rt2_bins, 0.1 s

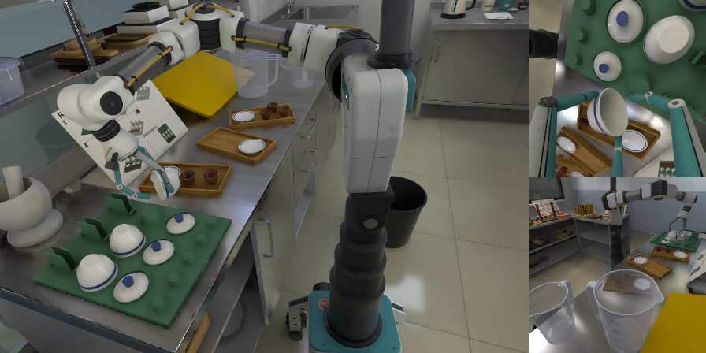R 561 -41 950, -22 -19 -96, 93 -32 -15, 74, tips 0 -48 199, 28 16 198, -42 26 199. Base. Camera 147 618 1475, 13 -80 -59, -99 -10 -9

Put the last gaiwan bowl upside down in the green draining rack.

0 128 129 122 128 128 128 170 128 128 128 128 128 128 128 128 128 128 128 128
